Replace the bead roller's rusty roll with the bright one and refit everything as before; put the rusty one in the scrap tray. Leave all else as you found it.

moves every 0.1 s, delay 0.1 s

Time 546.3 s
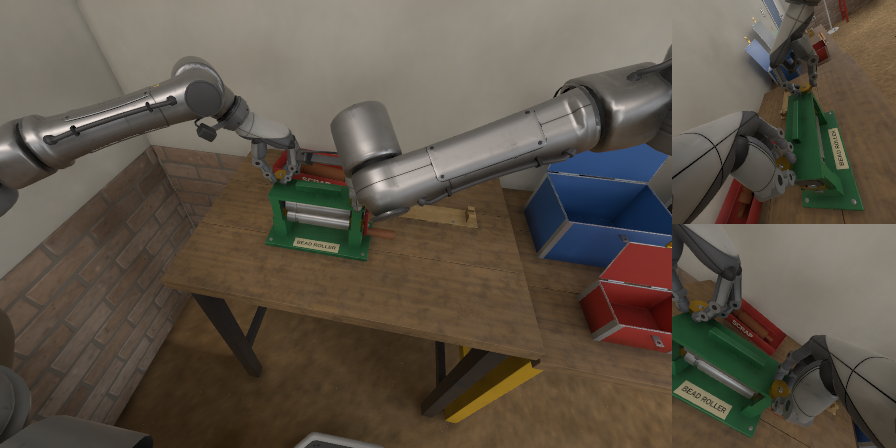C548 R511602362500600501524499597020t516532634i528569635m507568635r489547560e590530320 L468603381500600500403500477014t516464633i527441632m504426636r489435632e378560320 E509547

R500499501499516500500t506545476i493475489e483498505 Lt506458477i496516492
R500499501500520500500t506546476 Lt506458477
R499499501500521501500t506546476 Lt506458477
R498499502500522501500t506546476m500488493 Lt506458477i497517492
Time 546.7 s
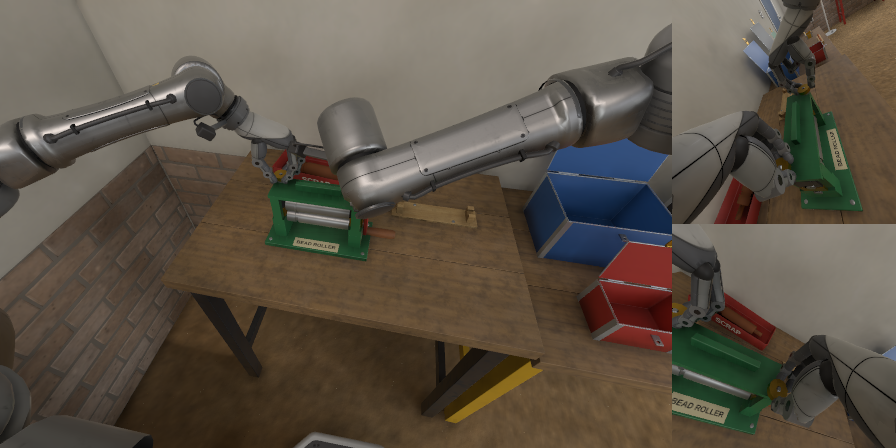C547 R511602362500600500544500590018t516532634i523571635m506561632r489547560e586529322 L468603381500600499402500478014t516464633i524440632m504426636r489435632e378560321 E509547

R496499503500521500500t506545476i500475490m500487492e476500506 Lt506458477
R496498503501514499500t506545476e482498504 Lt506458477
R495498504501506500500t506545477e490498502 Lt506458477
Rt506544477m499489494 Lt506458477
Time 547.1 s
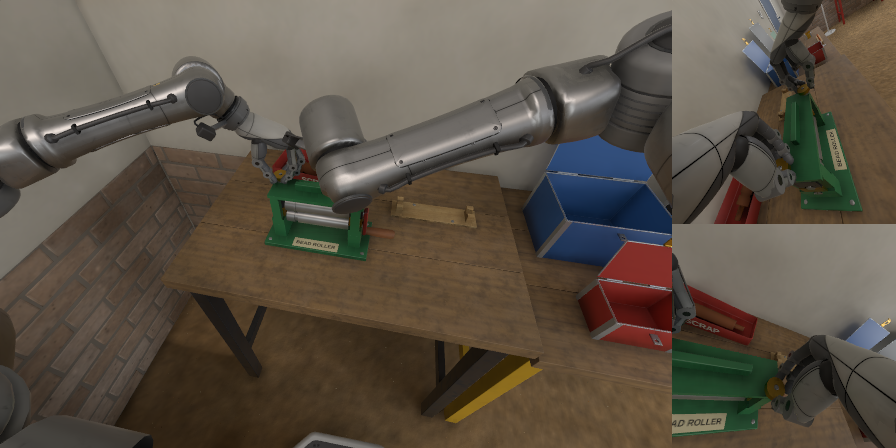C547 R512602361501600500563500578013t516534633i527570635m507555628r489547560e579530324 L468603381500600499402500478014t516464633i524441632m506426636r488436631e378560321 E509547

Rt506543477m500499500 Lt506458477
Rt505538482i496478492m500502502 Lt504463482i498513494m500515495
Rt501517495i498491498m500501501 Lt501483494i499506497m500506498
R495498506500501501500t500500499i500501500m500500499 Lt500501500i500499500m499500500
R495497506t500500499 L500497508m500499500r500499500
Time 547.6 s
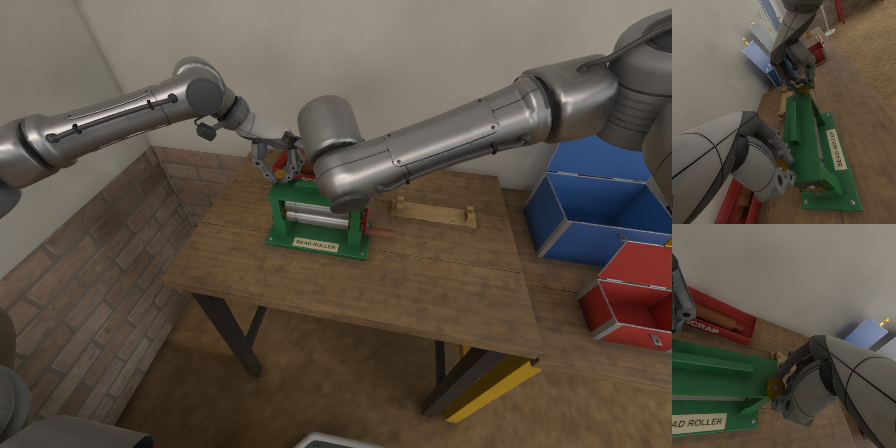C547 R511602361501600500564500577012t516533634i527571636m506549626r489547560e579530324 L468603381500600499402500479015t516465633i525441632m506426636r488436631e378560321 E509547

Ri500501500m500501500 Li499499500r500498500
R495496505t500502500i500501500m500503500 L499497506t501497499m500498500
R495494504t500501500i500503500m501505501 L498495505t501498499i499499500m500497500r500497500
R495484504t500497500i500506500m502514504r500499502 L499487505t500502499i499493500m500494500r500493500
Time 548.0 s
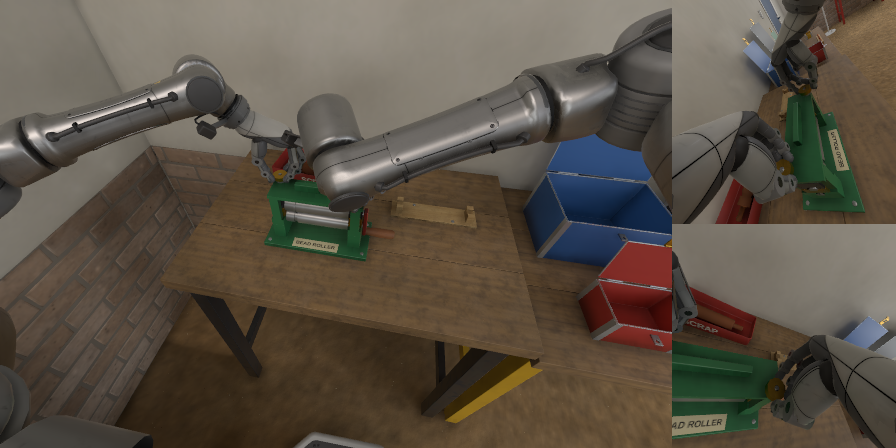C547 R511602361500600499564500577015t515529634i527573635m506549625r489547560e578529323 L468603381500600499402500479022t515470634i525438633m506424636r488434631e378559321 E509547

R496473504501499500500t499494500i499508500m502526508r500498505 L499475504t499507499i500486501m500492499r500487500
R506466497500490500500t498491500i499510500m501524508r500499506 L493464496501497500500t498511500i499483501m500491500r500487500
R517458490500480500500t498490501i499511500m500520506r500499506 L488459484501494501500t498512501i500484502m500490500r500487500
R530462483500475500500t498490500i499511500m499515503r500499505 L480463475500493501500t498511501i500488501m500490500r500489500
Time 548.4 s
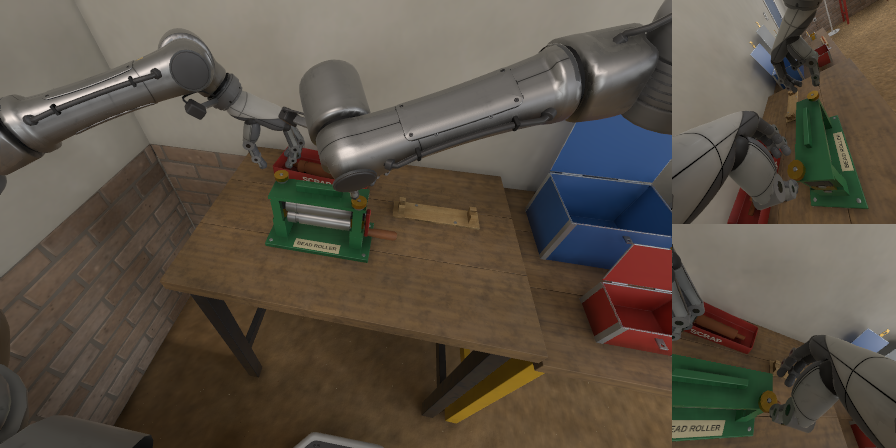C548 R513591360500600500556500583041t514522634i526583636m508575633r489545566e582523319 L467592379500600500403500475045t514479633i525420635m506415636r488420632e378555318 E509547

R539472480500473500500t498490500i500511500m499513501r500498504e562485469 L472473470500493500500t498510500i500490500m500490499r500489500
R544484481500473501500t499491500i500509500m499511500r500499503 L466484468500493500500t499508500i500492500m500492500r500491500
R544491481499474500500i500504500m500507500 L463490467499492500500m500496500
R537496484499479500500 L463494467499492500500m501500500e473473453
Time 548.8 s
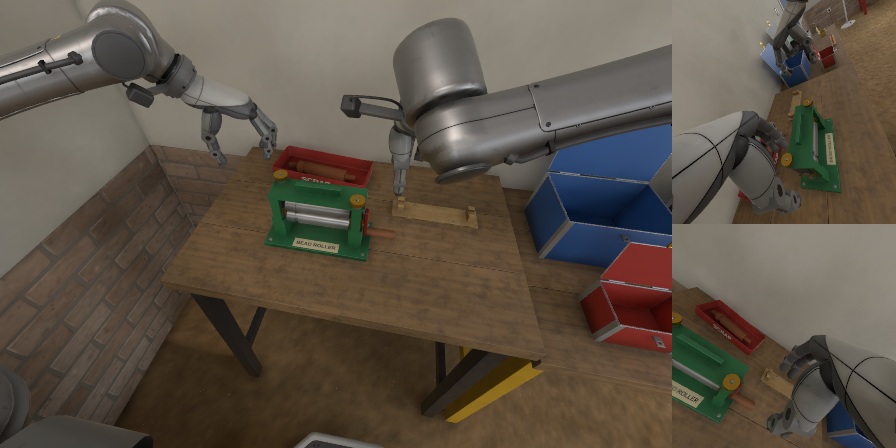C548 R529580353500600501519499598067t512510634i526596636m507591635r489543571e607517307 L453582368500600501406500465069t512490634i525407635m506403635r488407632e365545306 E509547

R527498487500485500500i500498500 L464496467499493500500m500502500e477468450
R515499492500492500500i500498500 L470497472499495500500m500503500
Ri500498500 L479499480499496500500
L488500490m500502500
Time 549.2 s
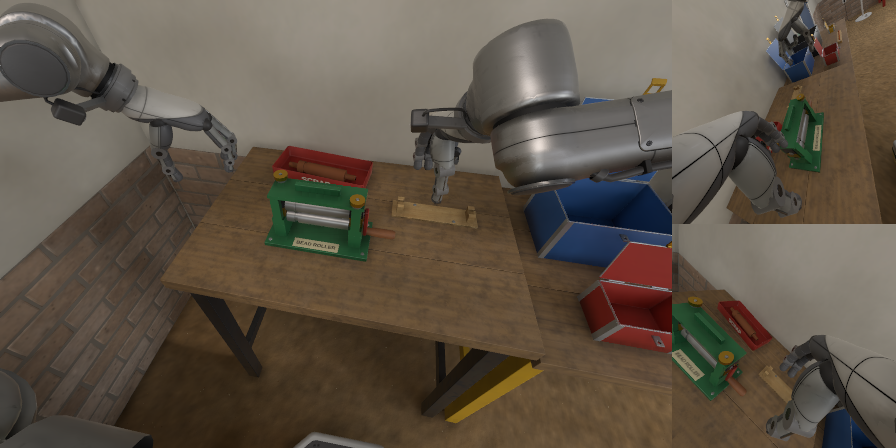C548 R538579349500600501500499600069t512508634i526594636m507593635r489543571e623518295 L439580356500600501410501456070t512492634i525407636m506405636r488406632e355532285 E509547

hold
hold
R502499499
hold
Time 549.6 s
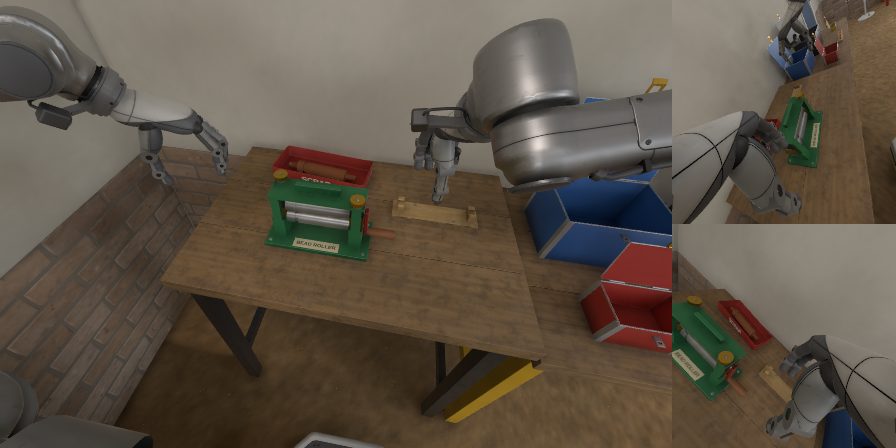C548 R538579349500600500500500600069t512508634i526594636m507593635r489543571e623518294 L437580354500600500411500455069t512492634i525407636m506406636r488406632e354529280 E509547

hold
hold
hold
hold
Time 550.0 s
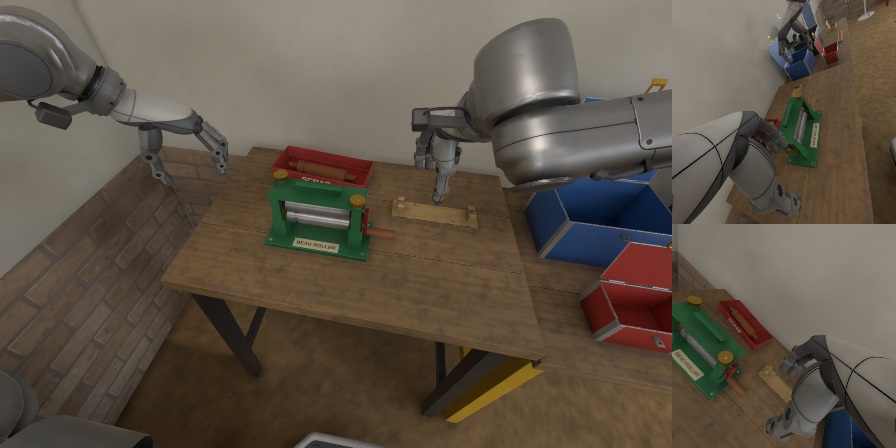C548 R538579349500600500500500600069t512508634i526594636m507593635r489543571e624518294 L437580354500600500411500455069t512492634i525407636m506406636r488406632e354529280 E509547

hold
hold
hold
hold
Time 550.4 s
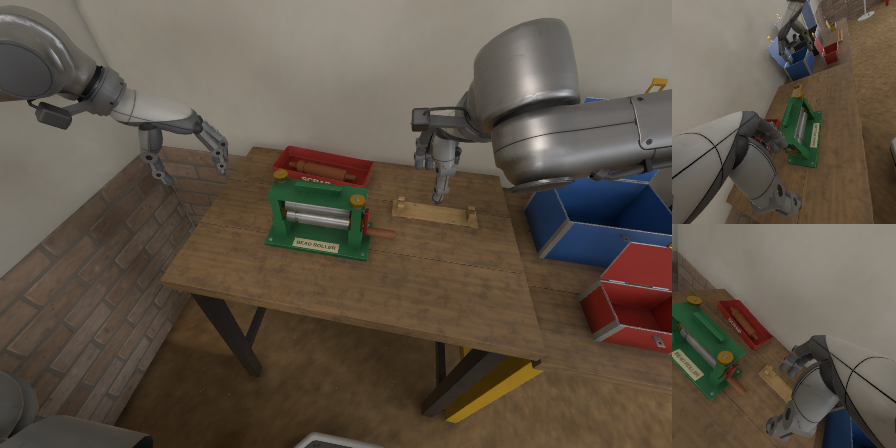C548 R538579349500600500500500600069t512508634i526594636m507593635r489543571e624518294 L437580354500600500411500455069t512492634i525407636m506406636r488406632e354529280 E509547

done
